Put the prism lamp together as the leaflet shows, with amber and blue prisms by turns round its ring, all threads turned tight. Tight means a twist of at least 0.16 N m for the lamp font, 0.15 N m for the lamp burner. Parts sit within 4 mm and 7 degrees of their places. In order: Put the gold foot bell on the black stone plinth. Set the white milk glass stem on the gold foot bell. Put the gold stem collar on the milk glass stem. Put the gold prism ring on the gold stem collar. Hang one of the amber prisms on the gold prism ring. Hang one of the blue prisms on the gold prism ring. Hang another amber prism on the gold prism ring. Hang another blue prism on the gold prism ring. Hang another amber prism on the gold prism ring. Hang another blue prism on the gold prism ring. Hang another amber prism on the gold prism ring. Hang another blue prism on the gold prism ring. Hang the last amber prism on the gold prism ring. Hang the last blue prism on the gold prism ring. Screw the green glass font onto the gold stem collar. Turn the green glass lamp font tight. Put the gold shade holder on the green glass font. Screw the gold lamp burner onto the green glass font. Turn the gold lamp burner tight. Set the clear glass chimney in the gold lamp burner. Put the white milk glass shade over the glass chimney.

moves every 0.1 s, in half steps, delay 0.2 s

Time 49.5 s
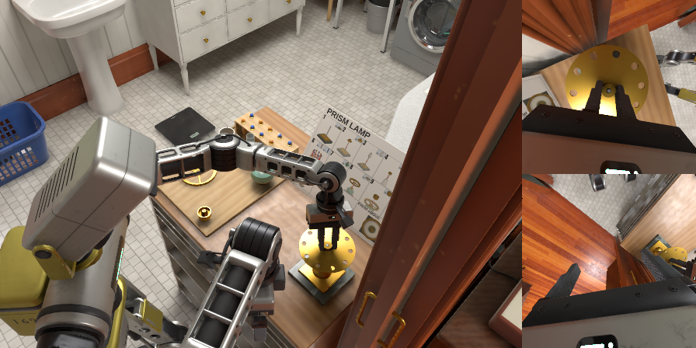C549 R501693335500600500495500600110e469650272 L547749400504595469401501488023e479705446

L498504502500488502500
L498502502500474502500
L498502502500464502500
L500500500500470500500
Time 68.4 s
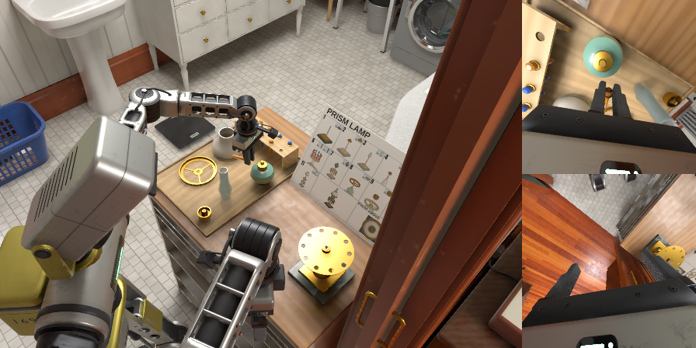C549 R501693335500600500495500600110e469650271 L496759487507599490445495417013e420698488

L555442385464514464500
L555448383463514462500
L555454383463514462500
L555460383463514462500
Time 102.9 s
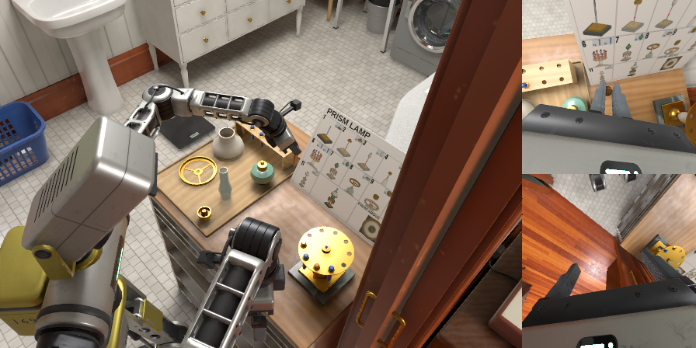C549 R501693335500600500495500600110e469650272 L534736469550585517532500405012e438694483

L540490374500506500500
L540490374500506500500
L540490374500506500500
L541492374500506500500e577488436
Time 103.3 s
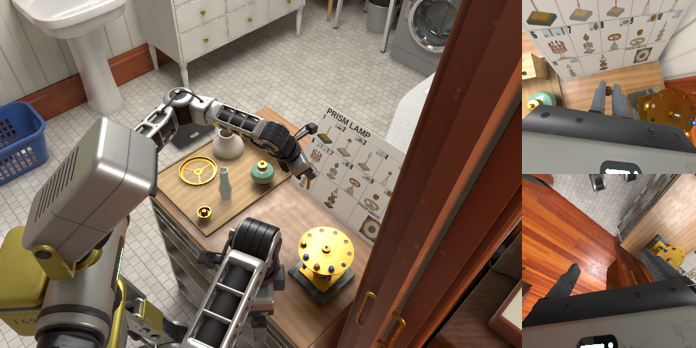C549 R501693335500600500495500600110e469650272 L542734442551585515529500404012e455693475

L541492374500506500500
L540494374500506500500
L540496374
L538500381500504498500
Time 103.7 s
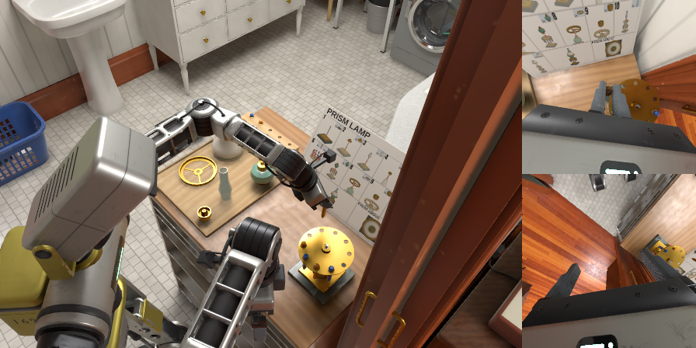C549 R501693335500600500495500600110e469650272 L551732415551585513525500403012e471691459

L533502391500506498500
L525508423
L515510454
L508508479
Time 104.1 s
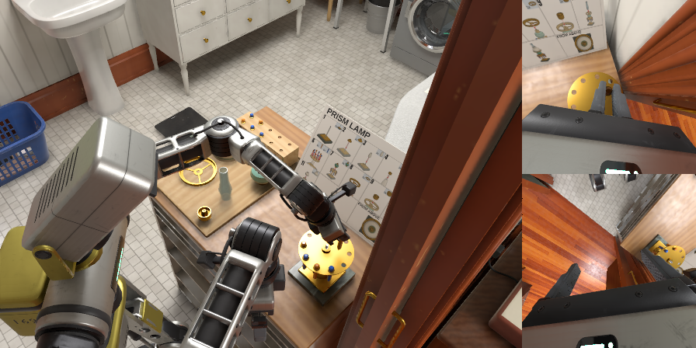C549 R501693335500600500495500600110e469650272 L557733394552585512522500402012e482691441

hold
hold
hold
hold
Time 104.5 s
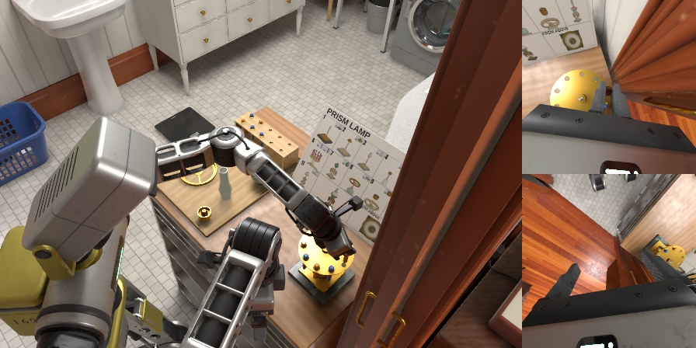C549 R501693335500600500495500600110e469650272 L558734390552585512522500402012e483691438

L500508502
L498520502
L498540500
L500554500
L500560500
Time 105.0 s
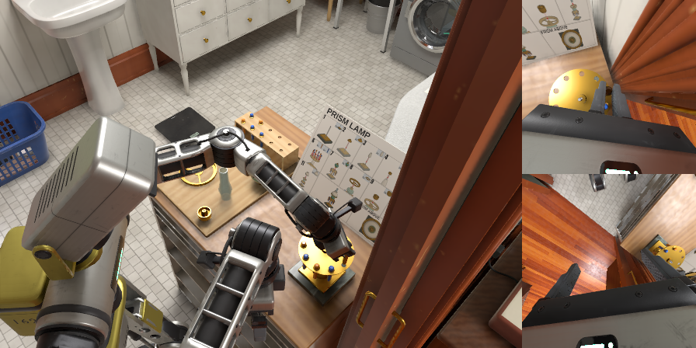C549 R501693335500600500495500600110e469650272 L558740391552585512522500402012e483693439

L500558500
L500542500
L500526500
L500514500
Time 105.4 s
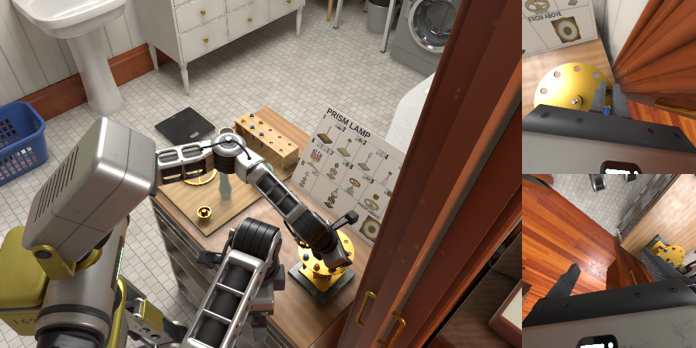C549 R501693335500600500495500600110e469650272 L558750391552585512522500402012e483699439

L500508500500502500513
hold
hold
hold
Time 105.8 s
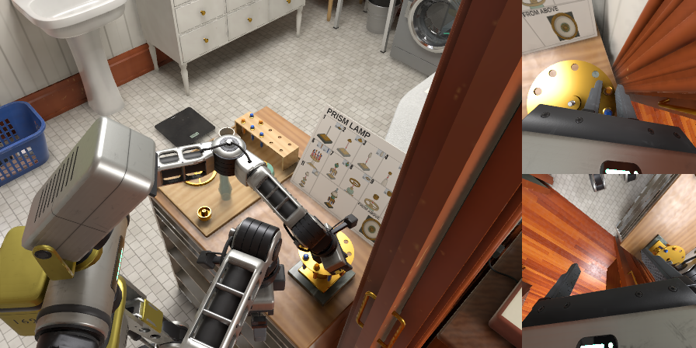C549 R501693335500600500495500600110e469650272 L558752391552585511521500402025e482700439

L500498500
L500484500
L497470506e499476508
Re500500500 L484464536498498502500
L472468572498496504500
L462480601499494506500
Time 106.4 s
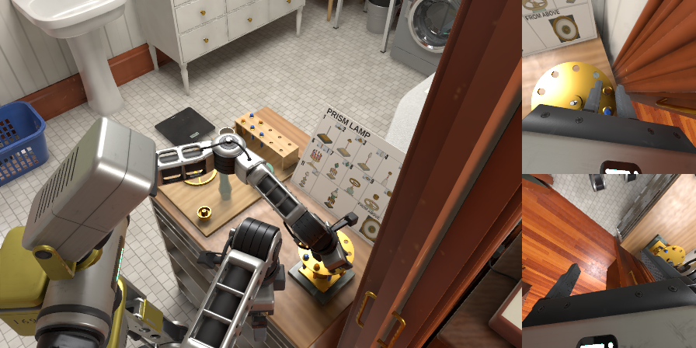C549 R501693335500600500495500600110e469651272 L558748392552585511521500402025e481696442

L453500616499494506500
L454506620497494506500
L452510621497496506500
L452512621499496506500
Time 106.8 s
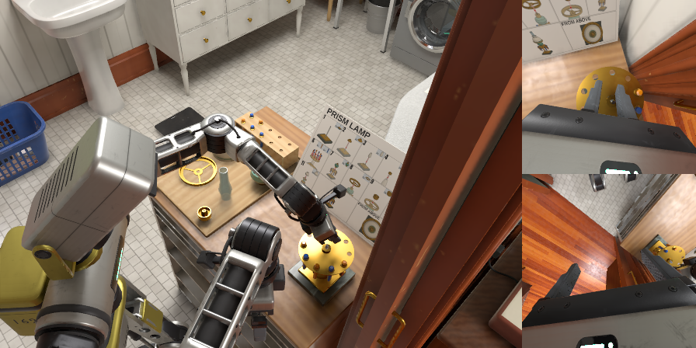C549 R501693335500600500495500600110e469650271 L548745417548587512525499403025e470695461

L452512621499494506500
L454514620499494506500
L454516620499494506500
L454516618499494506500
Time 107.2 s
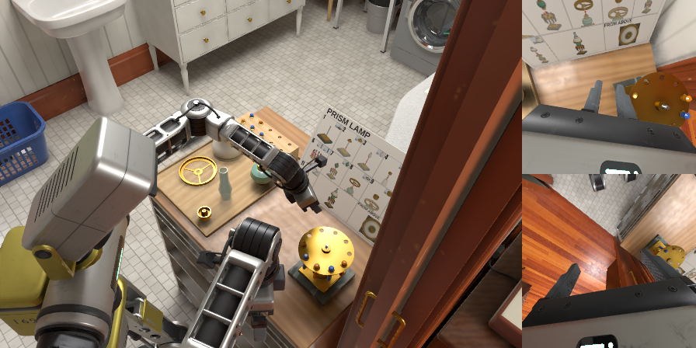C549 R501693335500600500495500600110e469650271 L538747443544589513529499404025e454696475

L452516619499496506500
L452516621497496506500
L452518621497494506500
L454518618499494506500
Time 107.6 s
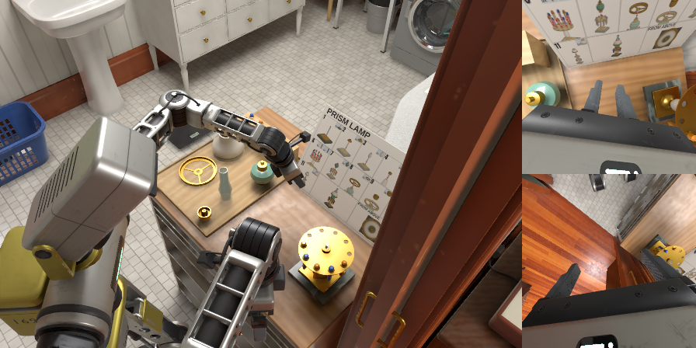C549 R501693335500600500495500600110e469650271 L530750465540591513532499405025e438697483

L454520618499494506500
L454520620499494506500
L452522621499494506500
L454522618499494506500
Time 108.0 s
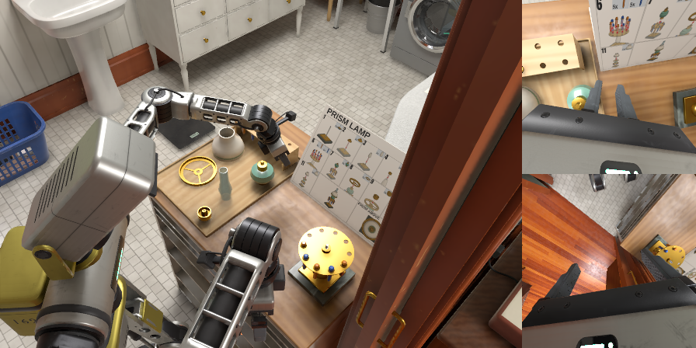C549 R501693335500600500495500600110e469650271 L520754490535593513536499407025e428697486

L453522616499496506500
L457522612498496504500
L460522601500496504500e510498501
L471518574500496504500
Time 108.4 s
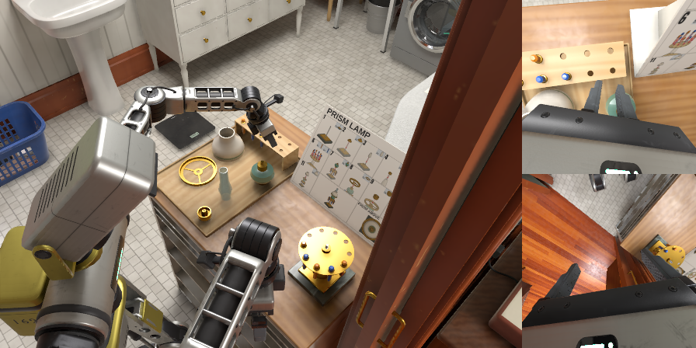C549 R501693335500600500495500600110e469650271 L509760518530595512540499408025e425698487

L483510546
L492506521
hold
hold
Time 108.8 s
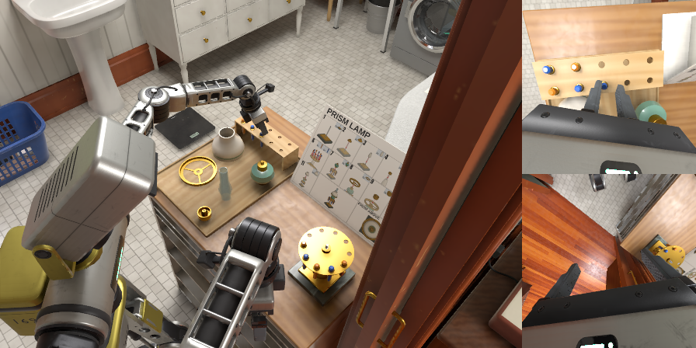C549 R501693335500600500495500600110e469650271 L505763530528595512541500409025e428698486

hold
hold
L498510500
L498518500
L498526500
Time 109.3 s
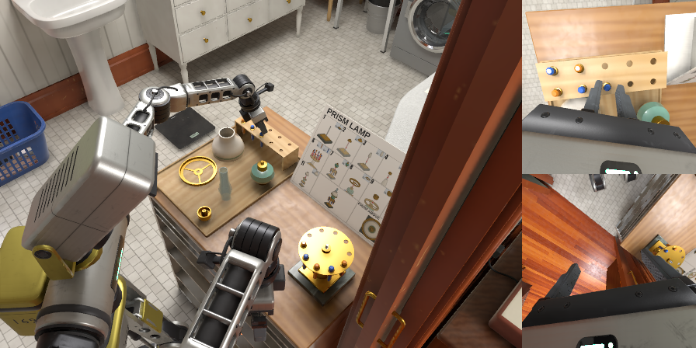C549 R501693335500600500495500600110e469650271 L505763530529595513541500409025e428698486

L500526500
L500520498
L500510498500500500483
hold
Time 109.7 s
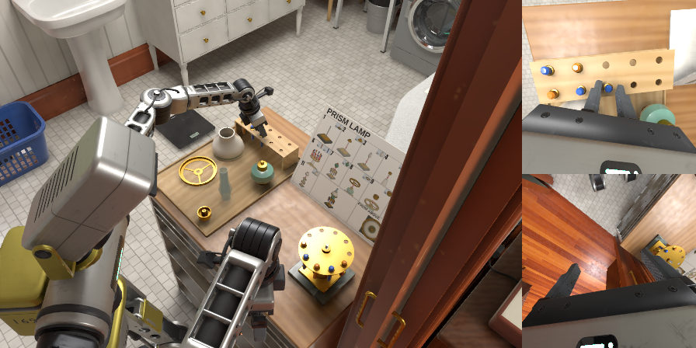C549 R501693335500600500495500600110e469650271 L505768530528595513541500409025e429700486

hold
hold
L500498500
L500482500
L500460500
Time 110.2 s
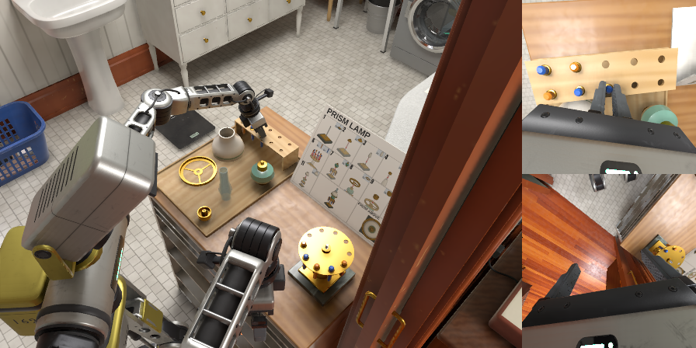C549 R501693335500600500495500600110e469650271 L504768530528595513541500409013e429700486

L500426500
L503402494
L521410455
L540436415
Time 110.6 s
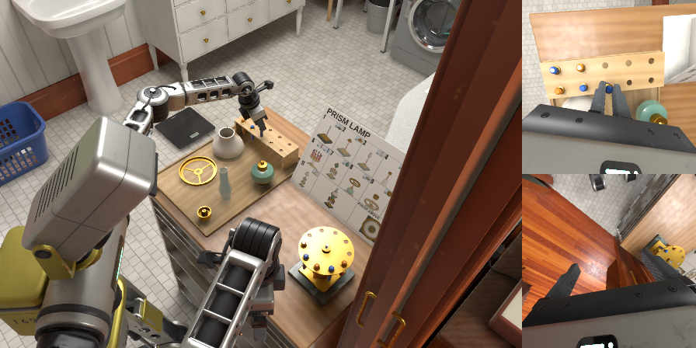C549 R501693335500600500495500600110e469650272 L505752528529595513541500409013e426697487

L551458389
L554470381
L554476379
L556478379
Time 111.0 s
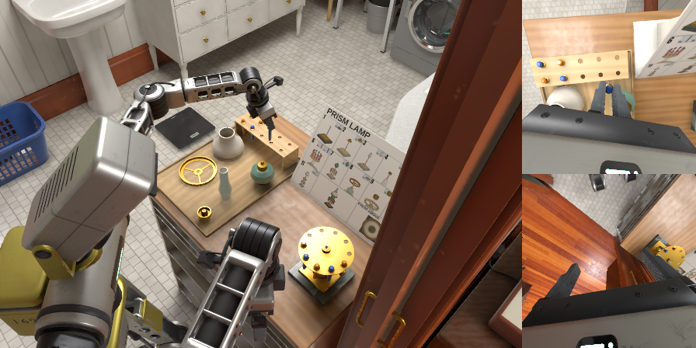C549 R501693335500600500495500600110e469650272 L515743505528595513541500409013e428695486

L556480379e554490483
L556482379e560486479
L556484379e569486474
L556486377
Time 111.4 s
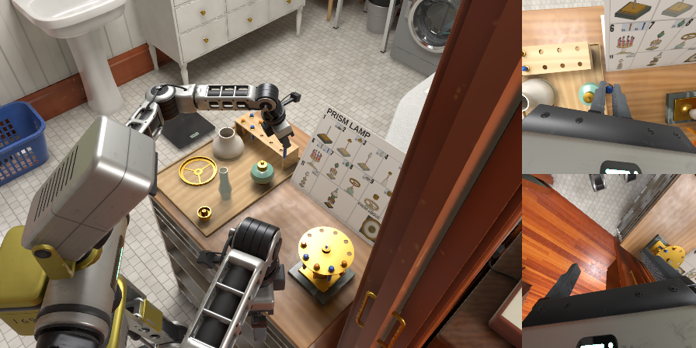C549 R501693335500600500495500600110e469650271 L526739482528595513541500409013e439693483

L556486377
L556486379
L554488379
L556488379
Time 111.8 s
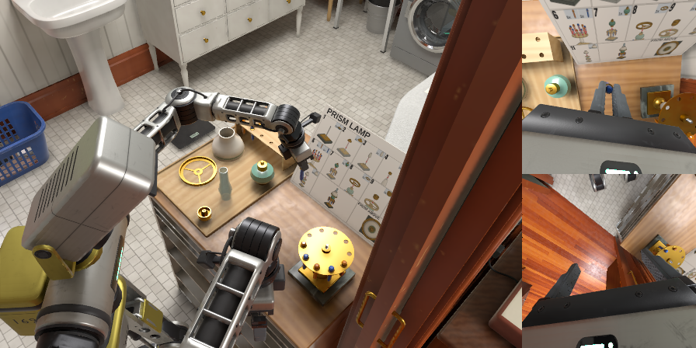C549 R501693335500600500495500600110e469650272 L537736456528595513541500409013e455691475

L556488377
L556488377
L556492379
L556494379e562486398
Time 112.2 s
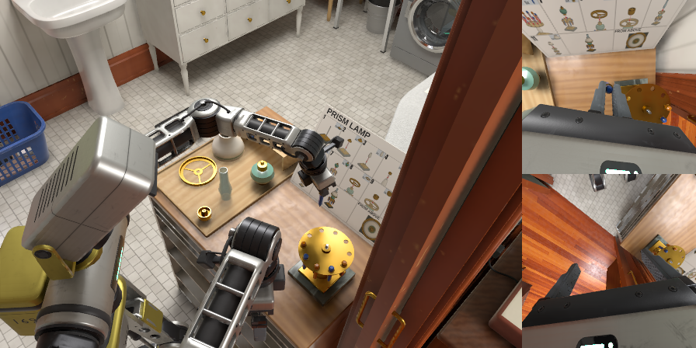C549 R501693335500600500495500600110e469650272 L549734430528595513541500409013e471690459

L553496383
L548500394
L535506423
L521510453
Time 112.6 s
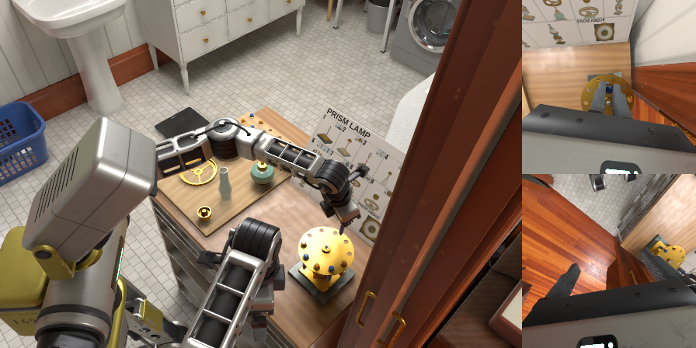C549 R501693335500600500495500600110e469650272 L560733405528595513541500409013e483688436

L510508481
hold
hold
hold
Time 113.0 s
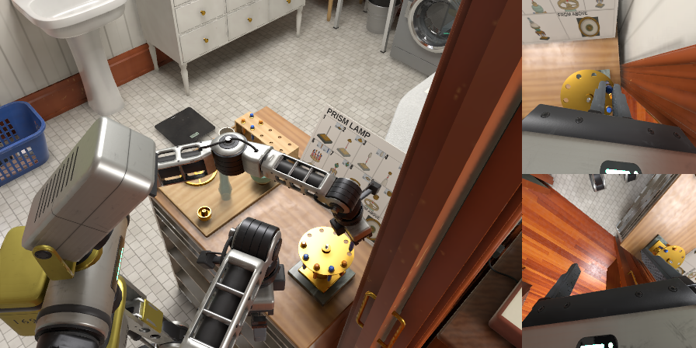C549 R501693335500600500495500600110e469650272 L562734399528595513541500409013e485688429

hold
L498508500
L498520500
L500540500
L500554500
L500562500
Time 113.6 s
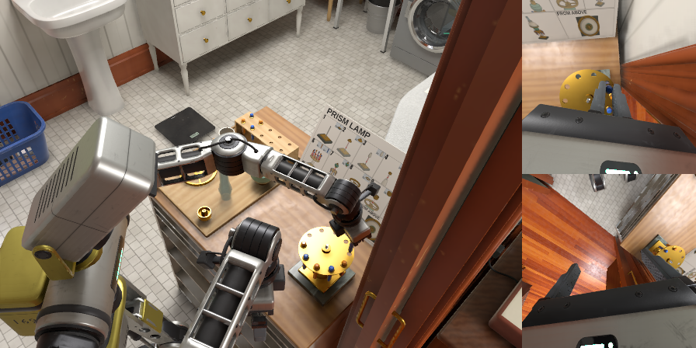C549 R501693335500600500495500600110e469650272 L562739399528595513541500409013e485690429

L500558500
L500542500
L500526500
L500512500
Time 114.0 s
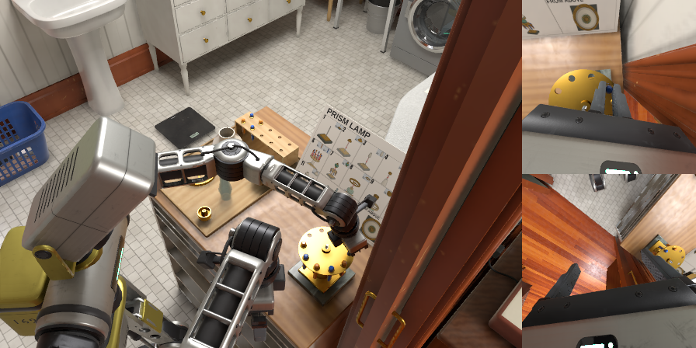C549 R501693335500600500495500600110e469650272 L562750399528595513541500409013e485696430

L498508500500500500512
hold
hold
hold
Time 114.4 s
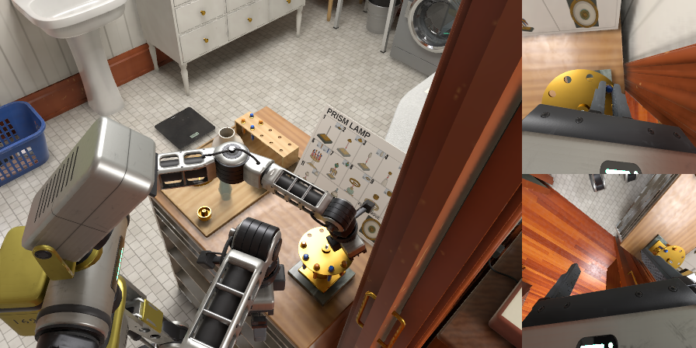C549 R501693335500600500495500600110e469650272 L562752399528595513541500409013e485697430

hold
hold
L500498500
L500484500
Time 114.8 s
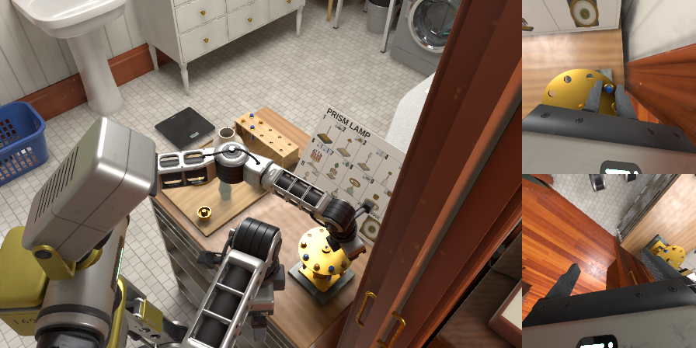C549 R501693335500600500495500600110e469650272 L562752399528595513541500409025e485697430

L499470506
L486466534500498500500
L474470568502498498500
L461484597502496496500
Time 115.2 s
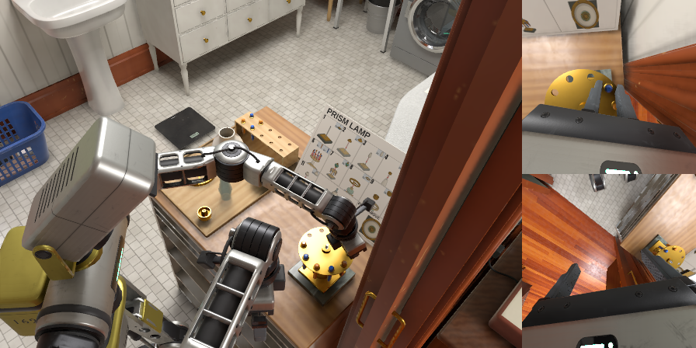C549 R501693335500600500495500600110e469650272 L562748400528595513541500409025e484695433

L455500612502496496503
L454510618504494496500
L454512618504494496500
L453514616504496496500
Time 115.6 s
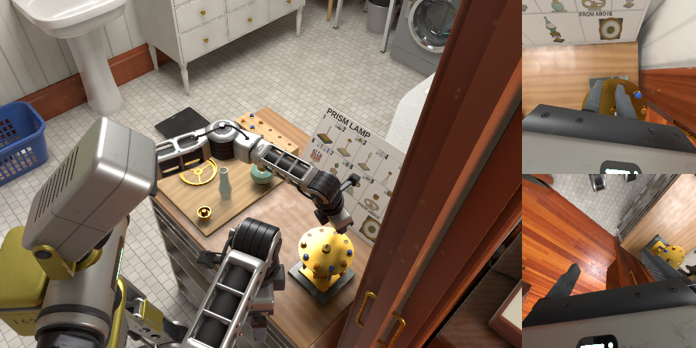C549 R501693335500600500495500600110e469650272 L552746424531594516544500410028e475694455

L453514616504496496500
L453516616502494498500
L453516616502494498500
L453516616504496496500e422500554
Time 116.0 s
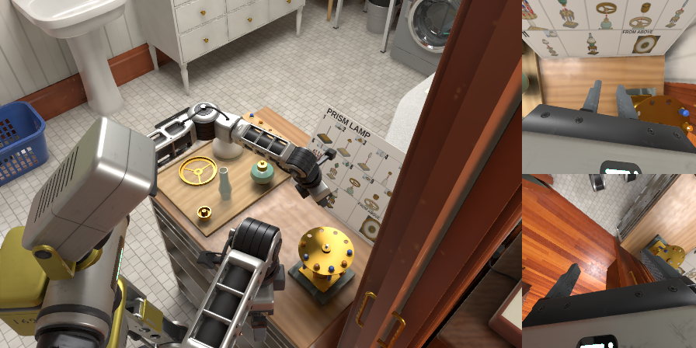C549 R501693335500600500495500600110e469650272 L544749446534592519547500412028e460696471

L453516616504496496500
L453516616504496496500
L453516616504494496500
L453516616504494496500
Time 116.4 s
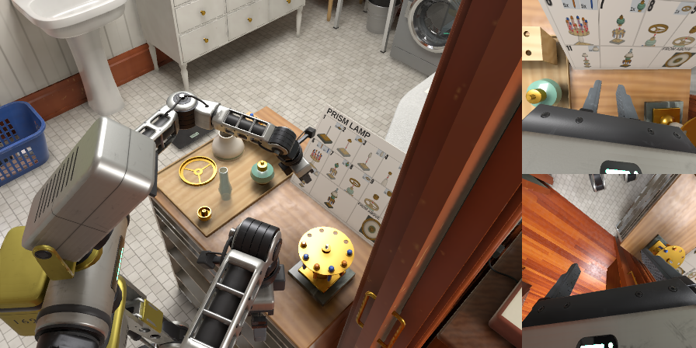C549 R501693335500600500495500600110e469650272 L533752474536591522550501414028e444697481

L453516616504496496500
L451518617504496496500
L453516616504494496500
L453516616502494496500
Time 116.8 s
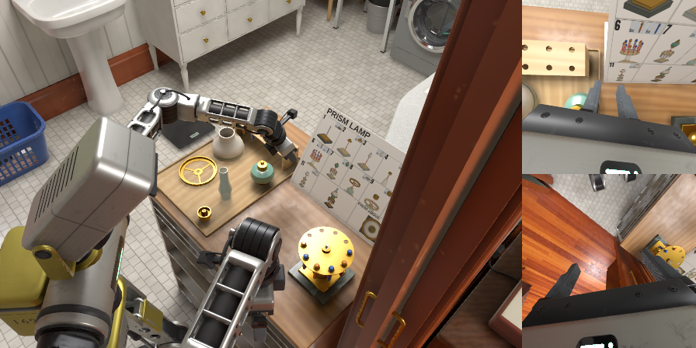C549 R501693335500600500495500600110e469650272 L523756499539589525553501415028e430698486

L453516616504496496500
L453516616503496494500
L453514614503494494500
L455512610504494496500
